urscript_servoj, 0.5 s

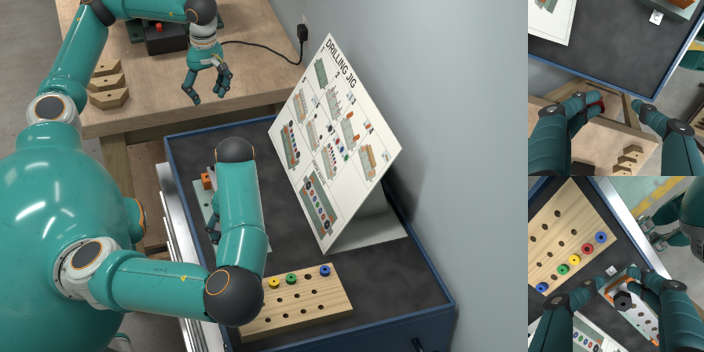R joints 132 84 -81 130 -57 89 115, 335 -186 107, -2 3 -100, -76 64 3, 29, tips 0 -24 145, 12 22 147, -12 23 146. L joints 114 85 -65 110 -67 103 -111, 429 269 124, 0 0 -100, -97 -23 0, 42, tips 0 30 146, 12 -29 146, -12 -29 147. Torso joints 430. Base. Camera 9 -1226 1313, 25 68 -69, 93 -36 -2
servoj([2.3034, 1.4668, -1.4166, 2.2742, -0.9990, 1.5527, 2.0019]) # right
rq_move(196) # right
set_thumb([0.000, -0.024, 0.145]) # right
set_index([0.012, 0.022, 0.147]) # right
set_middle([-0.012, 0.023, 0.146]) # right
servoj([1.9853, 1.4811, -1.1407, 1.9264, -1.1758, 1.8033, -1.9455]) # left
rq_move(169) # left
set_thumb([0.000, 0.030, 0.146]) # left
set_index([0.012, -0.029, 0.146]) # left
set_middle([-0.012, -0.029, 0.147]) # left
set_torso([0.430])
set_base([0.000, 0.000, 0.0000])

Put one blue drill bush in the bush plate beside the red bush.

servoj([2.1987, 1.7002, -1.4547, 2.3962, -1.0983, 1.5204, 2.0896]) # right
set_index([0.012, 0.023, 0.147]) # right
set_index([0.012, -0.029, 0.147]) # left
set_base([0.000, 0.000, 0.0001])
